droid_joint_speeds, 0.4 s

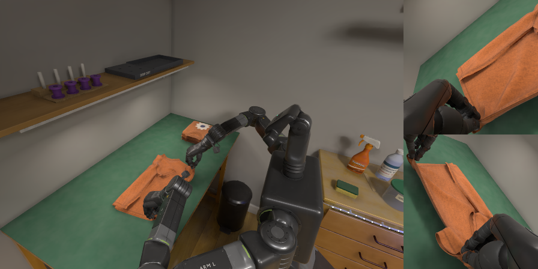R joints 108 55 -96 124 -111 60 -134, 470 -136 88, 2 0 -100, 86 51 1, 0, tips 14 43 124, 22 51 126, 4 50 125, -12 47 122, -28 49 109. L joints 92 48 -84 124 49 -87 81, 491 157 54, 1 0 -100, -100 -8 -1, 0, tips 14 -40 125, 22 -50 126, 6 -49 126, -13 -47 122, -28 -49 109. Torso joints 187. Base. Camera 146 601 776, 32 -79 -52, -91 -42 8

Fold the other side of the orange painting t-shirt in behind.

[0.07, -0.25, 0.02, -0.30, -0.09, 0.24, 0.44, 1.00, 0.000, 0.000, 0.000, 0.000, 0.000, 0.000, 0.000, 0.000, 0.000, 0.000, 0.000, 0.000, 0.000, 0.000, 0.000, 0.03, -0.04, 0.02, -0.14, 0.02, 0.03, -0.10, 1.00, 0.000, 0.000, 0.000, 0.000, 0.000, 0.000, 0.000, 0.000, 0.000, 0.000, 0.000, 0.000, 0.000, 0.000, 0.000, -0.001, 0.000, 0.000, 0.000]
